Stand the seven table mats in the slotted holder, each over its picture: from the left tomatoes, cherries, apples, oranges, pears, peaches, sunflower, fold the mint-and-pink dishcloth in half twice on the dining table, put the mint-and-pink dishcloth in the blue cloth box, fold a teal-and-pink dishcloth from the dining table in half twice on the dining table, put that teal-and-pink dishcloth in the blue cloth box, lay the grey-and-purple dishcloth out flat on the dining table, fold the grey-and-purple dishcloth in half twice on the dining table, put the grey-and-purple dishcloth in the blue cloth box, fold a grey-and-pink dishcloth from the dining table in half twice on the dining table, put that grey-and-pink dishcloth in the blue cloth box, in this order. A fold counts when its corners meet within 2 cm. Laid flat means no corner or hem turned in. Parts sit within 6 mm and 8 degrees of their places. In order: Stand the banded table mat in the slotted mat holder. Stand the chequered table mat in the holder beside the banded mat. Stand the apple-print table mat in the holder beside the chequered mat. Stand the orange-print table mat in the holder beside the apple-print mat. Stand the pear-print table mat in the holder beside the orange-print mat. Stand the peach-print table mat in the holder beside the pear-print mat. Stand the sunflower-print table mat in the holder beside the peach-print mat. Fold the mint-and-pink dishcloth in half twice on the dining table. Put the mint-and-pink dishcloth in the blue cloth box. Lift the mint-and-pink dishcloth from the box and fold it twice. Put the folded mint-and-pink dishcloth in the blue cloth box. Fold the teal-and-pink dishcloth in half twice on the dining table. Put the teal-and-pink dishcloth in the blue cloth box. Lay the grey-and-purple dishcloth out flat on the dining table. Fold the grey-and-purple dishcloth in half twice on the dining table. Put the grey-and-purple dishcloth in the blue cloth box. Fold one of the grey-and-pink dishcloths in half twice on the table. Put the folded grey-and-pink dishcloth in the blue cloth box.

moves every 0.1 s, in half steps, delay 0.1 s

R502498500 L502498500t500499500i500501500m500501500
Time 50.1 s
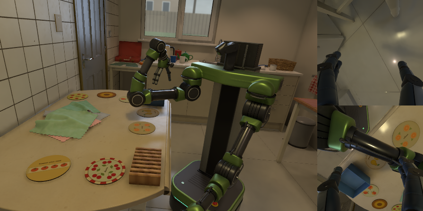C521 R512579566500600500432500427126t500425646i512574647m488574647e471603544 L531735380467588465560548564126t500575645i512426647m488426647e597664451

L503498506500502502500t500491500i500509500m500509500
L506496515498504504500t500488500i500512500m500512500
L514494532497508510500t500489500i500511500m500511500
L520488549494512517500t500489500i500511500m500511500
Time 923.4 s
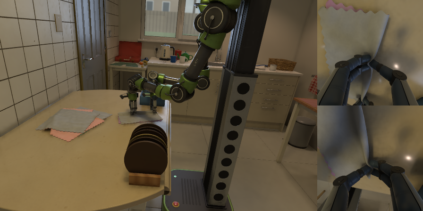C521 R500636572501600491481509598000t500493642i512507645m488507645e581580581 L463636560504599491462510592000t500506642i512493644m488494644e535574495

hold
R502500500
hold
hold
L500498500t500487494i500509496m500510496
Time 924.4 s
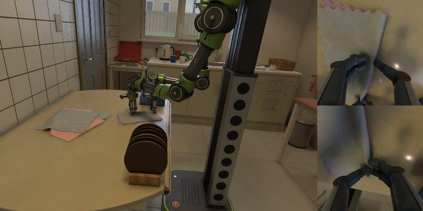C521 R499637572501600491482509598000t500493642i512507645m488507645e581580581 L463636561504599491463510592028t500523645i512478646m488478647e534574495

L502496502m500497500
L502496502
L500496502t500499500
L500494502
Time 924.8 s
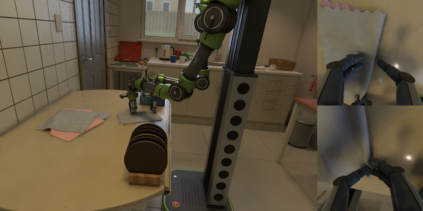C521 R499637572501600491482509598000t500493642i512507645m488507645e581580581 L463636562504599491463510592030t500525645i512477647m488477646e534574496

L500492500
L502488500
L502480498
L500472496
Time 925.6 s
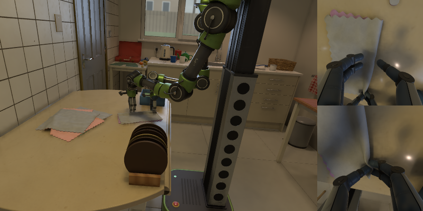C521 R499637572501600491482509598000t500493642i512507645m488507645e581580581 L460629559503600492469508595030t500524645i512477647m488477646e533574494

L465498441512538501500
L465500439512538501500
L463500439512538501500
L463500439512538501500
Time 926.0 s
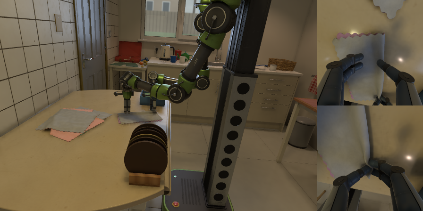C521 R499637572501600491482509598000t500493642i512507645m488507645e581580581 L454629549501600499491501600030t500524645i512477647m488477646e531574490

L463500439512540499500
L465500441510538501500
L470504448508532501500
L477510457506524501500
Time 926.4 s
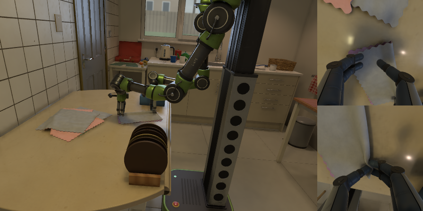C521 R499637572501600491482509598000t500493642i512507645m488507645e581580580 L447630538501600506515494599030t500524645i512477647m488477646e525572487

L486514468504516500500
L494518479
L499516490
L501512494
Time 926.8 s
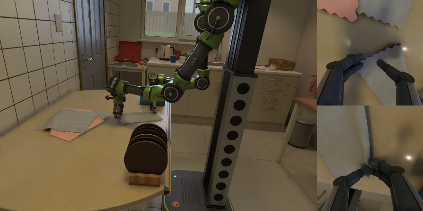C521 R499637572501600491482509598000t500493642i512507645m488507645e581580580 L446633535501600507521493598030t500524645i512477647m488477646e523572486

hold
hold
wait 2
L502502500500504500500
L502506500498508500500
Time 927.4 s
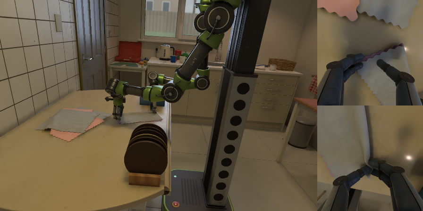C521 R499637572501600491482509598000t500493642i512507645m488507645e581580580 L446634535501600507520493598030t500524645i512477647m488477646e523571486

L502510500496514500500
L502514498496516502500
L502514498498514502500
L502512498
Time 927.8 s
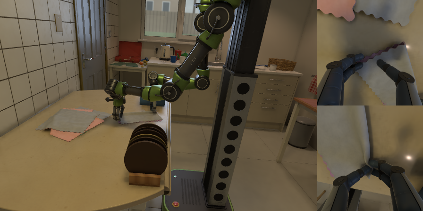C521 R499637572501600491482509598000t500493642i512507645m488507645e581580580 L446636535501600505529495596030t500524645i512477647m488477646e521570487

L502508498498504500500
L500506500
L502506500
hold
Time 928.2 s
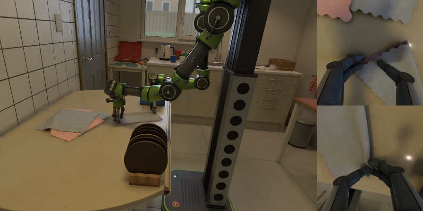C521 R499637572501600491482509598000t500493642i512507645m488507645e581580580 L446638535501600504531496595030t500524645i512477647m488477646e520570487

hold
hold
L500502502500488500500t500510500i500491500m500491500
L497500506500476500500t500514500i500490500m500488500
L497500508500470502500t500514500m500486500
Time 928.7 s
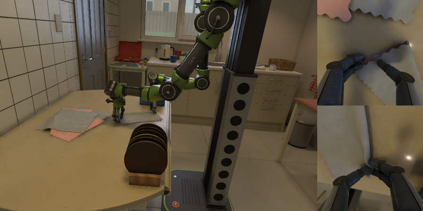C521 R499637572501600491482509598000t500493642i512507645m488507645e581580580 L446638535501600504528496596037t500528645i512473647m488475646e521570487

L497500506500472502500t500510500m500488501
L497500506500474502500m500491501
L496500503500474500500t500502500i500501500m500496501
L498500504500480500500t500490499i500507499m500507500
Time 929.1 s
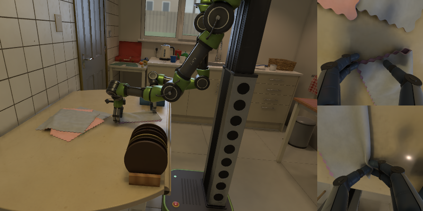C521 R499637572501600491482509598000t500493642i512507645m488507645e581580580 L445638536500600503511497599056t500539645i512467647m488465646e523571487

L498502500500488500500t500480496i500514497m500515498
Lt500474493i500518495m500521495
Lt500482495i500514497m500517497
Lt500493499i500507499m500508499
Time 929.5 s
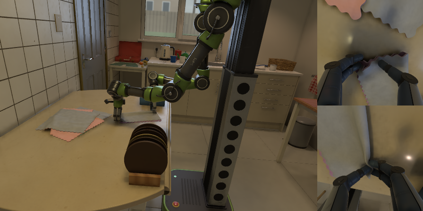C521 R499637572501600491482509598000t500493642i512507645m488507645e581580581 L444638537500600503504497600020t500518641i512482643m488480644e524572487

Lt500501503i500502502m500502502
Lt500504504i500499502m500499502
L502498500t500504503i500499502
Lm500499501
Lt500502501
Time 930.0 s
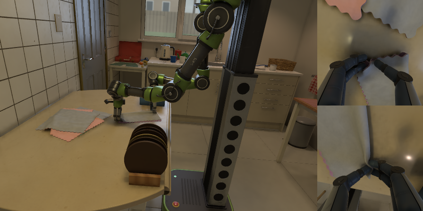C521 R499637572501600491482509598000t500493642i512507645m488507645e581580580 L444638537500600503504497600017t500518644i512484645m488483645e524572487

Lt500503501i500499501m500499501
L502498498
L502496498
L502494496t500502501m500499501
L500490496
L501488494
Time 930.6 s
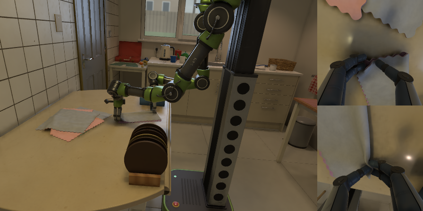C521 R499637572501600491482509598000t500493642i512507645m488507645e581580580 L444637536500600503504497600021t500521645i512484646m488482646e524572487

L501486494
L501484492
L501482490
L499478488
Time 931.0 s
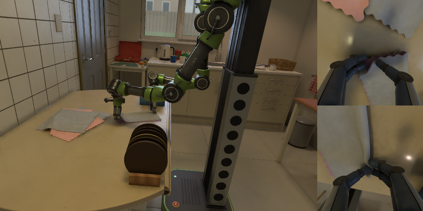C521 R499637572501600491482509598000t500493642i512507645m488507645e581580580 L444635535500600503504497600021t500521645i512484646m488482647e524572486

L498474486
L496470485t500505500i500491500m500493500
L496470483t500513500i500483500m500485500
L496472485
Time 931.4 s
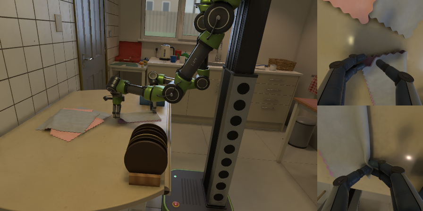C521 R499637572501600491482509598000t500493642i512507645m488507645e581580580 L443630533500600503504497600032t500526645i512477646m488476647e524572485

L497478488i500490500
L499486492t500503500
hold
hold
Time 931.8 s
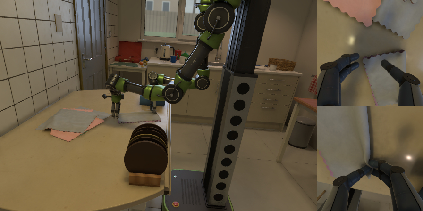C521 R499637572501600491482509598000t500493642i512507645m488507645e581580580 L443628531500600503504497600049t500534645i512467646m488467647e524572485

hold
R500498502500502500500t500514493i500488495m500490495 L503494492500496500500
R499498506t500500499i500502499m500503499 L502488484500492500500
R499496508500504500500t500480503i500521502m500521502 L504478466502484500500
R499496508500504500500t500470503i500528502m500529502 L504470452504478500500
R499496508500506500500t500472503i500527502m500526502 L505466440504474500500
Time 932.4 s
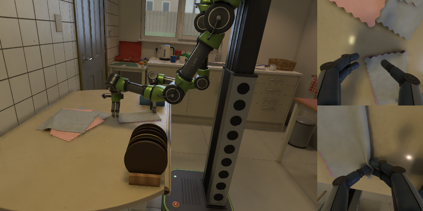C521 R499636573501600491483509598016t500483644i512516646m488517646e581580580 L443625528500600504498496600049t500534645i512467646m488467647e527574482

R499496508i500516500m500515500 L504462436504472500500
R499496510500504500500t500494500m500506500 L504464434504470500500
R497498510500504500500i500502500 L506464434504470500500
R497498508500506500500 L509466429504466500500
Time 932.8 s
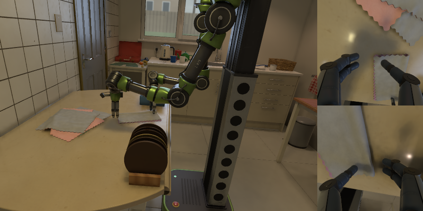C521 R499636575501600491486509599058t500462646i512537647m488537647e580580580 L443619517499600506481493598049t500534645i512467646m488467647e532576478

R499496506 L507466424504464502500
R500492502 L510470421506460503500
R502486500 L510472419506460503500
R500474500 L512474419506460503500
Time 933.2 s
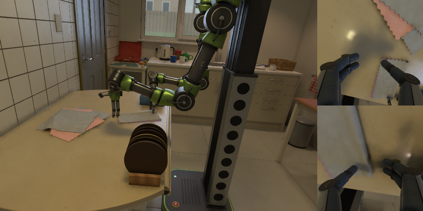C521 R498635576501600491488509599058t500462646i512537647m488537647e580580580 L444613502495599510458489590049t500534645i512467646m488467647e539578474

R500464500 L509476423506462503500
R498456500500502502500 L507482438504468502500
R494454499502506500500 L507486459502478502500
R480454498502514500500 L505492478500488502500
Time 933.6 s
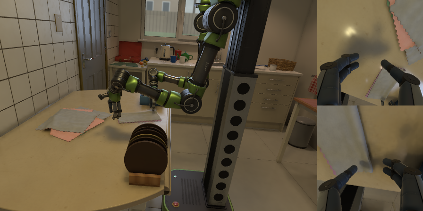C521 R498629576501600491489509599058t500462646i512537647m488537647e580580580 L445610492492599511442486581049t500534645i512467646m488467647e544579472

R466458496504522498500 L503496490
R455464492504530498500 L500498496500498500500
R449472492506536499500
R445476491506540501500 L502498500
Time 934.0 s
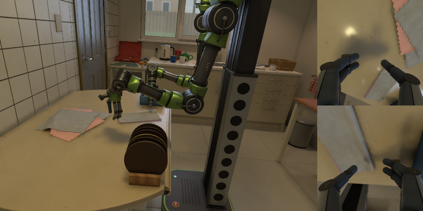C521 R492623575501600493502507600058t500462646i512537647m488537647e575581581 L446610490491599511439486578049t500534645i512467646m488467647e544579472

R445478489506540501500
R443480487506540501500
R441482485506538501500
R436486482504540500500
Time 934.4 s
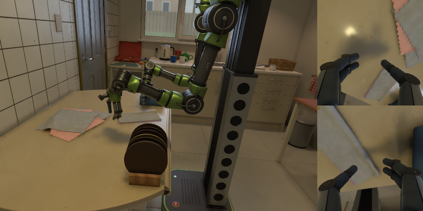C521 R482619573500600497526503597058t500462646i512537647m488537647e570581582 L446610490491599511439486578049t500534645i512467646m488467647e545579472

R432488478504540500500
R427492473502540500500
R423496468502540500500
R420498464500540502500
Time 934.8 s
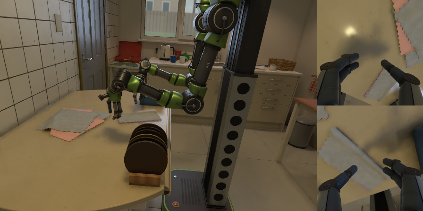C521 R470617570500600500548500588058t500462646i512537647m488537647e561581582 L446610490491599511439486578049t500534645i512467646m488467647e545579472

R418498462500540502500
R418498460500540502500
R418498460500538502500
R420500462500538502500
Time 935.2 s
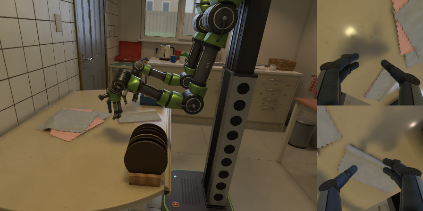C521 R455618563500600500568500574058t500462646i512537647m488537647e550579581 L446610490491599511439486578049t500534645i512467646m488467647e545579472

R426500465500536502500
R441500473500530502500
R458498481500520502500
R479498489500512502500
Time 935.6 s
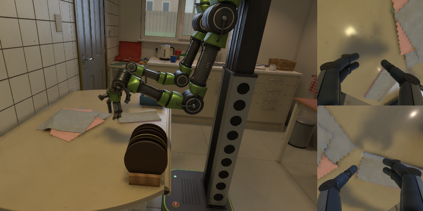C521 R442618557500600500582500558058t500462646i512537647m488537647e541576578 L446610490491599511439486578049t500534645i512467646m488467647e545579472

hold
hold
hold
hold
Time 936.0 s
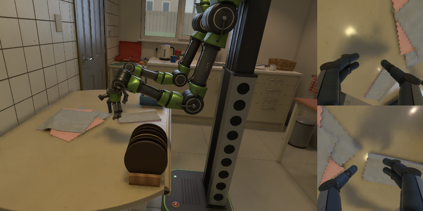C521 R441618557500600500583501556058t500462646i512537647m488537647e540576578 L446610490491599511439486578049t500534645i512467646m488467647e545579472

hold
R502498502
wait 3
B499500500
B493500500
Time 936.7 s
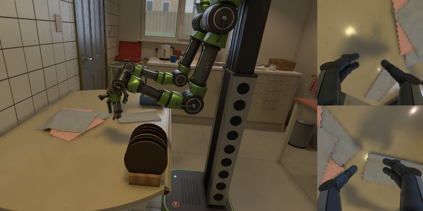C521 R441618557500600500583501556058t500462646i512537647m488537647e541576578 L446610490492599511439486578049t500534645i512467646m488467647e545579472

B480500500
B466500500
B453500500
B444500500
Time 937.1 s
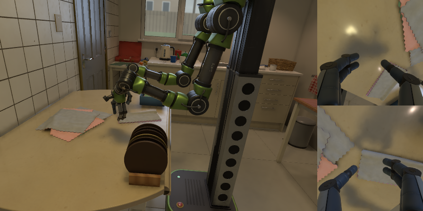C521 R453618556500600499583500556058t500462646i512537647m488537647e554576577 L458610489492599511439486578049t500534645i512467646m488467647e558580471

R506496501 B438500500
B437500500
B440500500
B447500500
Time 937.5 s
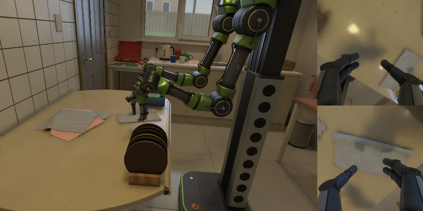C521 R480617554499600500583501556058t500462646i512537647m488537647e579576575 L485609487491599511439486578049t500534645i512467646m488467647e583579469

B456500500
B467500500
B480500500
hold
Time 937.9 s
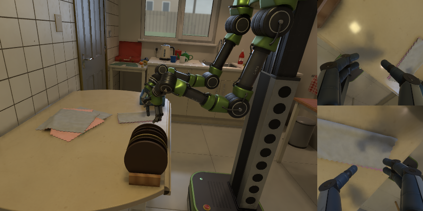C521 R495617553499600500583501556058t500462646i512537647m488537647e593576574 L500609486491599511439486578049t500534645i512467646m488467647e598579468

hold
hold
hold
hold
